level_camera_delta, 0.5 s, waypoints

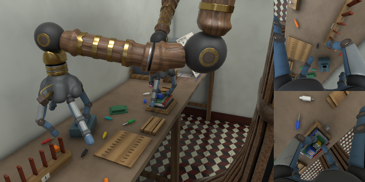R 117 437 1021, 8 98 16, 89 0 -46, 28, tips 0 -24 179, 145 0 158, 0 23 179, -146 0 158. L -240 355 584, 0 100 1, -76 0 -65, 71, tips 0 45 179, 146 0 158, 0 -45 179, -144 0 160. Base. Camera 513, -2 39 92, 100 5 0

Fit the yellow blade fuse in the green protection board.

R497500496516501491499t500500500i501500499m500500500r500500500 L500500500500500500501t500500500i500500500m500499500r497500497 B500500500
